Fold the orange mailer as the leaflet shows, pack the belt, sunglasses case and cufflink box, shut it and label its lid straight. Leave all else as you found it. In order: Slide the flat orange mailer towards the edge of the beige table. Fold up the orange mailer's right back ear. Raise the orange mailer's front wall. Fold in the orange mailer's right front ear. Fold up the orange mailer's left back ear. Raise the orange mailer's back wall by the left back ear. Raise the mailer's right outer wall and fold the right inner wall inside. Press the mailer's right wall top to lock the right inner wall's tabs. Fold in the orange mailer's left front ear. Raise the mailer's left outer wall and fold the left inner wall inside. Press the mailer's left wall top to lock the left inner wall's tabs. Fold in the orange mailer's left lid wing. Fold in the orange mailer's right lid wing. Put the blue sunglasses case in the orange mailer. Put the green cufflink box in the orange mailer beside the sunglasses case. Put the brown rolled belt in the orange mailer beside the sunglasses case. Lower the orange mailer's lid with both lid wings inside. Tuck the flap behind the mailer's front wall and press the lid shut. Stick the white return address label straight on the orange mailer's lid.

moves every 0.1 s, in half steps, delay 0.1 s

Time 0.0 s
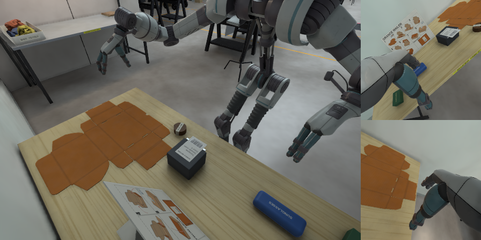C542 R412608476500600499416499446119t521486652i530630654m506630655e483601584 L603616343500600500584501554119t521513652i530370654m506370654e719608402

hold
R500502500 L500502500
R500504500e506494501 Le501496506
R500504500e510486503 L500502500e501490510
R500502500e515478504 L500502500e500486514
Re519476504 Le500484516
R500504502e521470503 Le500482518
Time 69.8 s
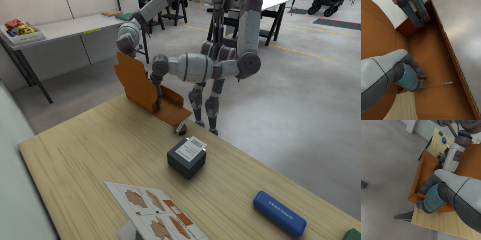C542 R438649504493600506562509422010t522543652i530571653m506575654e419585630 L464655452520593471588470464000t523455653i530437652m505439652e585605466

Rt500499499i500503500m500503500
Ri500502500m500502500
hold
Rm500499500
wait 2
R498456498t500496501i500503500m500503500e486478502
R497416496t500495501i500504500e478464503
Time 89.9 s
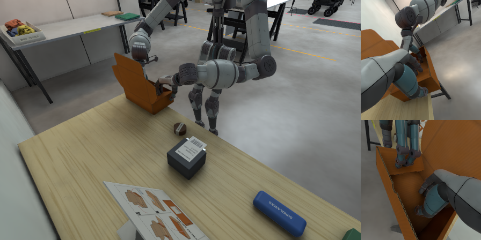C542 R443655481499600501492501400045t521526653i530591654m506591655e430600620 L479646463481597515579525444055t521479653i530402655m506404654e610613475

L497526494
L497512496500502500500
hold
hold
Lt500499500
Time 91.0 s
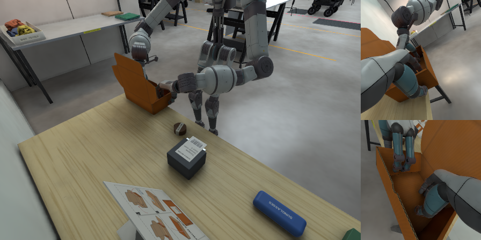C542 R443655481499600501492500400044t521526653i530591654m506590655e430600620 L478651462478596520574529440047t522474652i530407654m506406654e608614476

L501502494498500498500
L501502494497500496500t500498500i500504499m500503500
L501500494497498494500t500498500
Ri501508502 L501500494495498493500
L501500494493500493500m500503500
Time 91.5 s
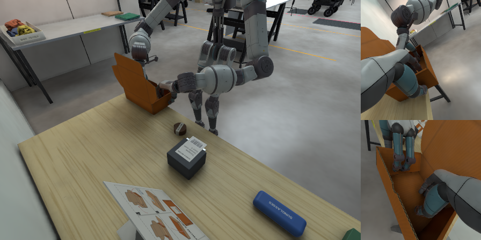C542 R443655481499600501493500400044t521526653i530591654m506590655e430600620 L479651462480596518575527440044t522472652i530408654m506407654e608613476

L501500496493500491500t500498500i499504500
L501502496492498489500
L501500494492496487500m500503499
L501500494490496487500t500498500i500504499m500504499
L501498496490496487500
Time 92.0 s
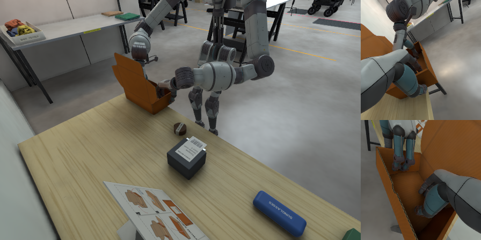C542 R443655481499600500492500400044t521526653i530590655m506590655e430600620 L479651461489599511578516439041t522470652i530410654m506408655e607611473

Ri500509501 L501498496490494487500
L501498494490492485500i500504500
L499498496487492481500
L499498496485492478500m500504499
L498498498485492478500t500499500
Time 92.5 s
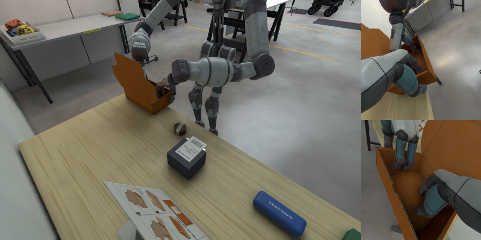C542 R443655481499600500493500400044t521526653i530590655m506590655e430600620 L480650461501600501582499443038t522469652i530412654m506409654e605609470

Ri501509501 L498498498490494485500t500498500
Li500503500m500504500
hold
Lm500504500
Lt499498500i500503499m500505499
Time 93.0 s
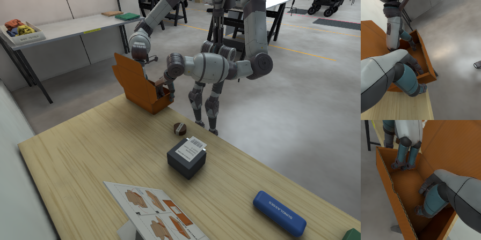C542 R443655481499600500493500400044t521526653i530591655m506590655e430600620 L480649461512599494583487446035t522467652i530414655m505410655e601607467

hold
hold
Lt500499500i500502500m500505499
Lt500499500i500502500
hold
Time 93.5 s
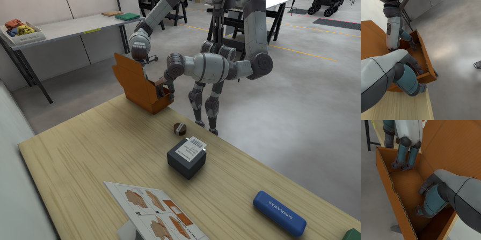C542 R443655481499600500493500400044t521526653i530591655m506590655e430600620 L480649461512599494583487446031t522465652i530416654m505411655e601607467

Lt500499500i500503500
Lt500499500m501505499
Ri500508501 Lt500498500
Li500503499
Lt500498500m500505499
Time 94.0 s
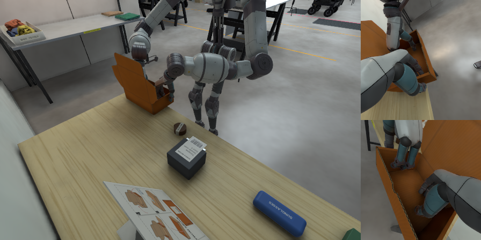C542 R443655481499600500493500400044t521526653i530591655m506590655e430600620 L480649460512599494583487446028t522464652i530417654m506413655e601607467

Li500503499
hold
hold
Li500502500
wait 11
Ri501508502
hold
Lt500499500i500503500m500505499
hold
hold
hold
Li500502499
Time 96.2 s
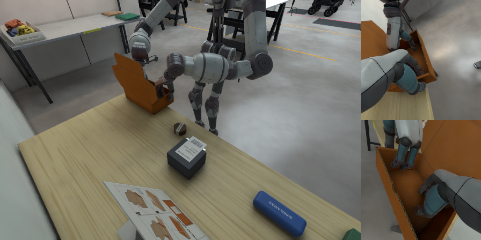C542 R443655481500600500492500400044t521526653i530590655m506590655e430600620 L480649461512599494583487446024t522461652i530419654m506415655e601607467

hold
hold
hold
Ri500509501
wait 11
Ri501508501
hold
L501502494502500502500
L501502494504500503500
L503502496505498505500t500498500i500503500m500505499
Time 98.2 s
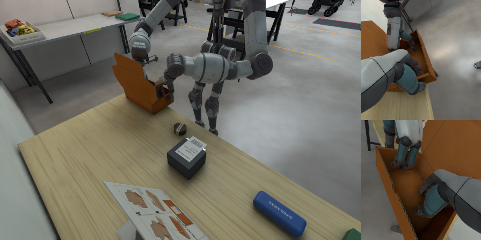C542 R443655481500600500493500400044t521526653i530591654m506590655e430600620 L480649460511599494583487446023t522461652i530420654m506416655e602607468

L503502496503498506500
hold
Ri500508501 Lt500498499i500504499m500506498
L499502496t500497499i500505499
Lt500496499m500506498
Lt500495499i500505499
R500528502i500507501 L501500494t500494498i500505498m501506498
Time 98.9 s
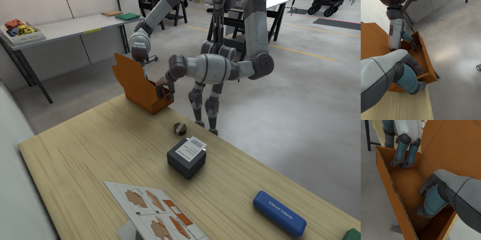C542 R443655481500600500493500400045t521526653i530591654m506590655e430600620 L481649460508600496584491447020t522460652i530421654m505417655e603607468

R500532502 L503500494t500493498i500506498m501507498
Rm500501500 L505502493t500492498i500507498
L505502491i500508498m500508497
Rt501500500i500507502 L507502491t501492498i500509498m500509497
L507502491t501491498
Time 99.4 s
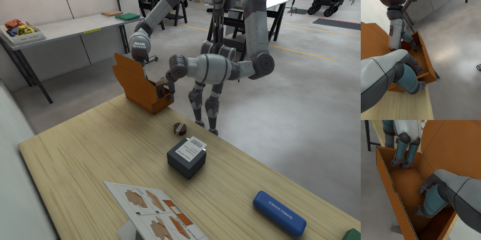C542 R444655481500600500493500400044t521526653i530591654m506590654e430600620 L481649460508600496584492446019t522458652i530421654m506416655e604607468

Lt501491497i499510497m500510497
Rt500499500 Lt501490497i499511497
Ri499506501 L503502494t501489496m500511496
Li500512496
Rt500498500 Lt502488496i500513496m501512496
Ri499505501 L503502494502500500500t502487496
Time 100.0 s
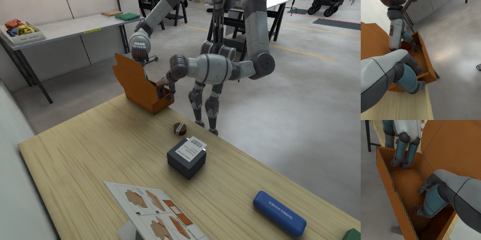C542 R444655480500600499493499400045t521526653i530592655m506591654e430600620 L481649460507600497584492446018t522457652i529421655m505416656e604607468

L503500494506500503500t502486496i500514496
Ri499505502 L505500491509498509500t502485495i500514495
L505500491510498511500t502485495i500515495m500512496
L505500493510500511500
Rt500500501 L503498494512500513500t502484494i499517494m500513495
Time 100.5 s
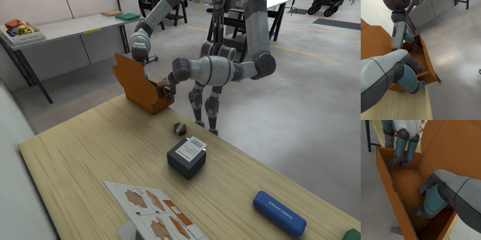C542 R444655480500600499493499400046t521525653i530591655m506591654e430600620 L482649459502600502584500446015t522456651i530422654m506417655e607608469

Rt500501500i500505501 L503498494512500513500t502483494m501513495
L503496496512500513500
L501496496510498511500t502483494i500515495
L500496498507498507500t502482493i500514495
Lt502481493m500508497
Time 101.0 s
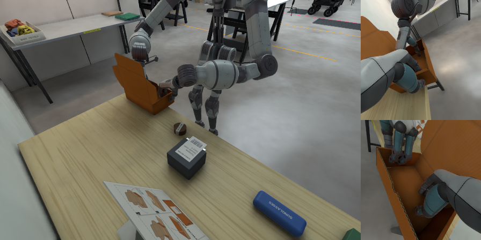C542 R444655480500600499493499400044t521526653i530590655m506591654e430600620 L483649459491599512584514447005t522452650i529428653m506425653e611610472

L498496498t502480492i500515494m500509496
Lt503479491
R497530508i499506500 Lt503478491i500516494m500510496
R497526508
R497520506
R497512504
R497500504t500497500i499506501m500502500
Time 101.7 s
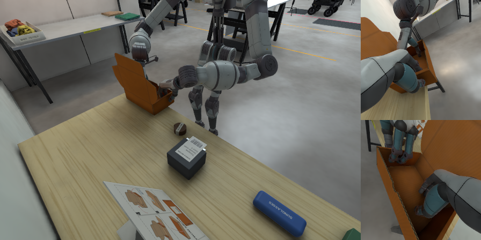C542 R444655480500600500493500400045t521526653i530592654m506591654e430600620 L482649459490599513584515447004t523452651i531429653m506425654e611610472

R497476504
R499448504t500497500i500505501m500503500 L497500496
R507426509t500496500i501501500m500503500 L484504484
R516430516t500497500i501498499m500503500 L470506472500498500500
R512460513 L465506466500496500500t502477491i498517493m501510496
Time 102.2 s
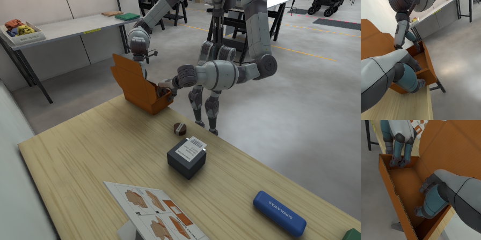C542 R444645482499600503492503400053t521523653i529599656m506594654e427596620 L480648457490599513583516447004t523452651i531429653m506425654e609610472

L463504465
Ri500499500 L463504465500496500500
L465502466
L481502480
Rt501498501 Lt506476490i500514494m500514494
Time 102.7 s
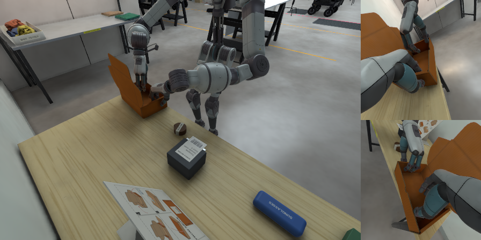C542 R445639483499600504492503400053t521522653i530596654m506596654e426595620 L471648447490599513585516449005t520453651i529431653m507423655e597608469

Rt501497501
hold
Rt501497500
B501504499
Rt501497500 Lt508476491 B503509497
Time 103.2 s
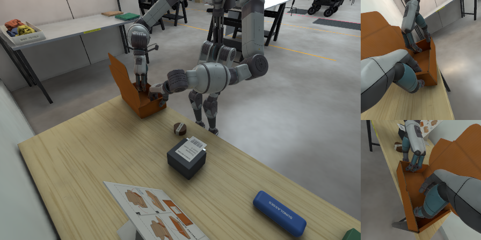C542 R445639484499600504493504400054t521521654i530595655m506596654e426595620 L470648447489599513585516449005t520453651i529431653m507423655e596608469

B505515496
B507520495
B508525493
B509529492
B510533491
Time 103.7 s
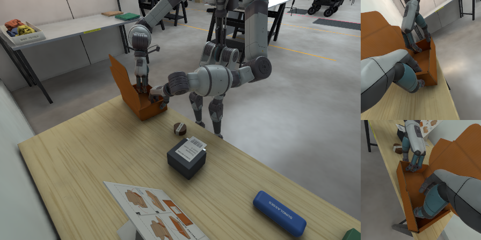C542 R448639478499600504491504400055t521521653i530595655m506596654e431595614 L472648440490599513584515447005t520453651i529431653m507423655e599608460

B511535490
Rt502497500 B512536489
Lt509475490 B512536490
B511535490
Rt501498500 B511533491
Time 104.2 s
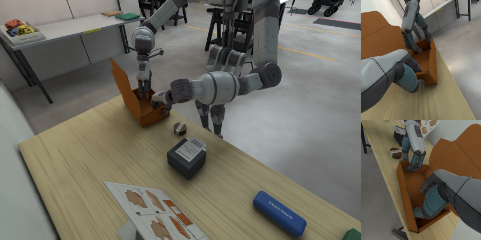C542 R453640464499600504487504401055t522520653i530595655m506596654e441595602 L476648426490599513582515444006t520453651i529431653m507423655e603608441

R500500502 B510530491
Rt501499500 L500500500 B509527492
B507523493
B506518495
Rt501499500 B504513497
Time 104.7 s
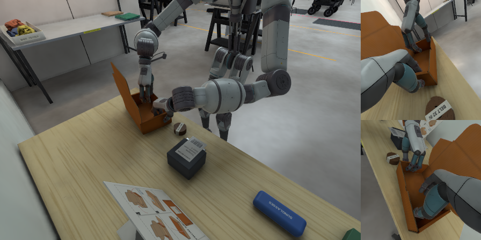C542 R457640453499600504484504401055t522520653i530595655m506596654e449595591 L478648414491599514580516442006t520453651i529431653m507423655e606608426

Lt510475490i501513495m499515493 B502507499
hold
hold
Rt501499500 L498500502500496500500
hold
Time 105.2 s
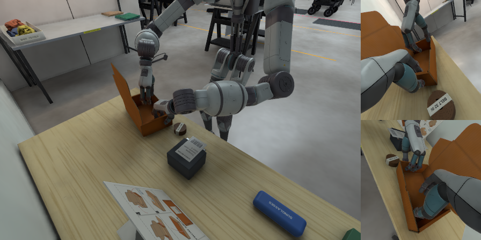C542 R458640451499600504484504401055t521520653i530595655m506596654e451595588 L479648412491599514579516441005t520453651i531431653m505423655e607608422

hold
L500500498
hold
Lt511475490m501515493
hold
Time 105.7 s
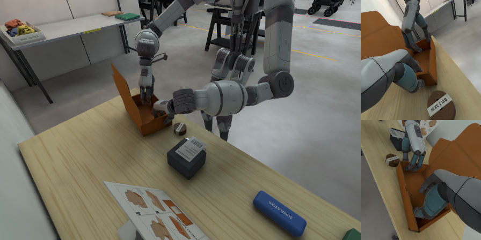C542 R458640451499600504484504401054t521521653i530595655m506596654e451595588 L479648412491599514580516442005t520453651i531431653m505423655e607608422

Rt501498501
L500500500500494500500
R500500500 L496500501500486500500
Rt502499500 L494500501500480500500
L494500503500476500500t512475490m500516493
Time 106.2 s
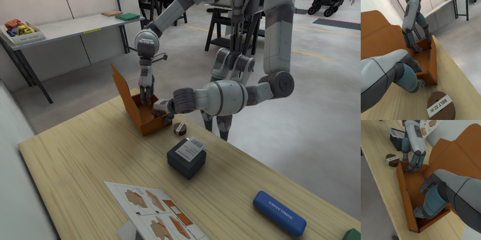C542 R458640451499600504484504401055t520520654i530595655m506596654e451595588 L479648412491599513582515444006t520453651i531432653m506422655e608609423

L494498501500480502500
Rt503499500 L496498501500488502500
Lt515473489i499509496m500518492
hold
Rt504499500
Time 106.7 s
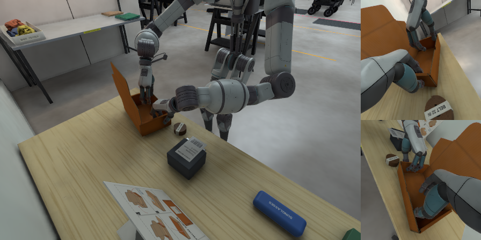C542 R457640451499600504484504401055t520521653i530595655m506596654e451595588 L478648412489599512587516453006t519454652i531433653m506421656e610610424

R498496498 L500500498500502500500
R493486495 L500500498500512500500
R485480490 L498500498500520500500t516473489
R480480487t502498500 L498500500500524500500
R478482487t500499500 L498500500500520500500i499512495m500515493
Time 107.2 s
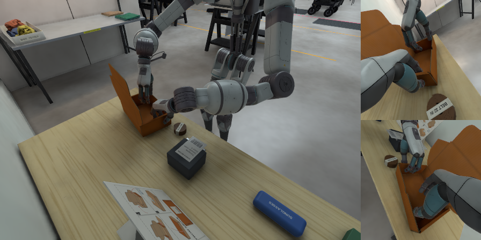C542 R456637450499600504484504401054t523521653i530595655m506596654e450594587 L478648412490599513582515445005t522453652i530431653m506424655e607609423

R480480487t498500500 Lt507474489i498520492m500507497
R485486490 L502500500502502500500t501475489i499524491m500501500
R493492495t498501500
R498498498
Lt500474488m500501500
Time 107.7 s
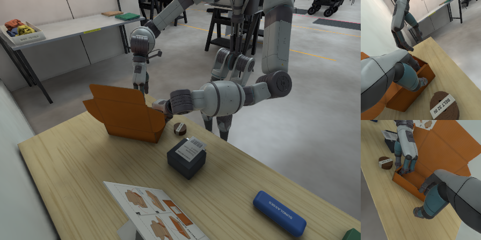C542 R451633447499600504484504401055t522520653i530595655m506596654e448592584 L478648412491599515577516438001t531452652i531426655m506434651e604607422

hold
Lt500474488
hold
R502498502 L502500502t499474488
hold
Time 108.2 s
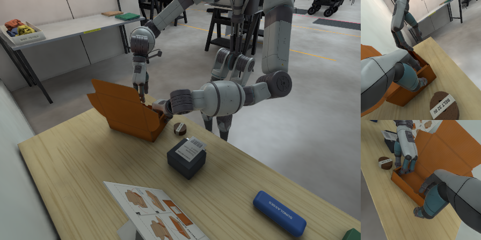C542 R451633447499600504483504401055t522521653i530595655m506596654e448592584 L478648412491599514577516438001t530452652i532427655m505433652e604607422

R500498502
Lt498474488
hold
L500500500500504500500
L500500498500510500500
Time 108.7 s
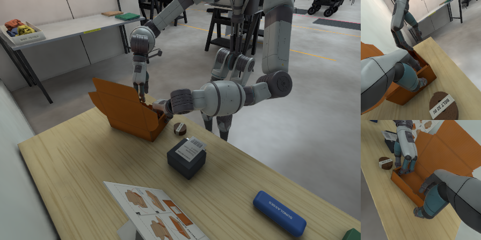C542 R451633447499600504483504401055t522521653i530595655m506596654e448592584 L478648412491599514577516438002t529452652i532427655m505432652e605608422

L498500498500518500500t497473488m501503499
L496498499500522498500
L496498499500524498500
L498500500500524500500
L498500500502522500500
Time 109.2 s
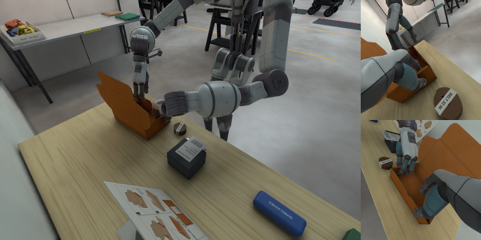C542 R451633447499600504483504401055t522521653i530595655m506596654e448592584 L478648412494599515564515425002t528452652i532428655m506431653e599605420

L498500498502522500500t497473488m500504499
L498498498500522500500
L498500500500524498500
L496500501500522498500t496474489
L498500498
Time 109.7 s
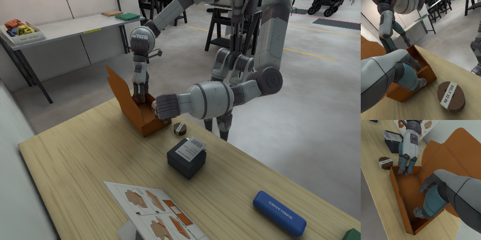C542 R451633447499600504483504401055t522521653i530595655m506596654e448592584 L477648412497599517547516413002t527452652i532428655m506430653e590602419

L500500498500504500500
hold
hold
L502502502500494498500
L502502502500488498500t496473488
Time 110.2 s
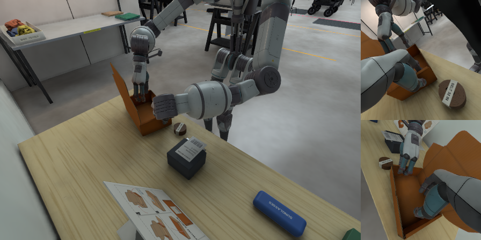C542 R451633447499600504483504401055t522521653i530595655m506596654e448592584 L477648411498599516545516412003t526452652i532429654m506430654e588600418

L502502502500486500500
L502500502500486500500
L502502502502486500500
L502502500502486500500
L502502500
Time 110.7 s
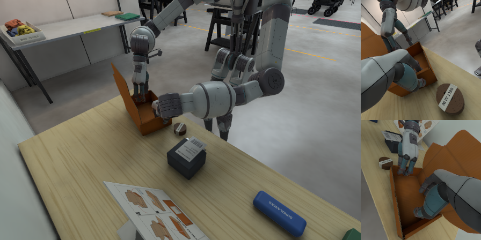C542 R451633447499600504483504401055t522521653i530595655m506596654e448592584 L478648412496599516556516419003t524452652i532429654m505427654e593603419

hold
Lm501509497
hold
R498502500498500500500
R490512501486504502500
R480522505476508503500
